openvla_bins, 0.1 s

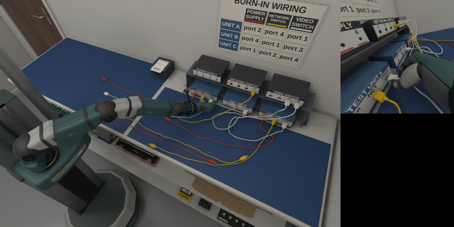R 229 -66 1206, 42 -30 86, 90 28 -34, 8, tips 16 29 125, 15 61 126, 7 45 63. Base. Camera 1819, -10 -61 -78

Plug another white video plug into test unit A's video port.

128 127 129 128 128 128 0 128 128 128 128 128 128 128 128 128 128 128 128
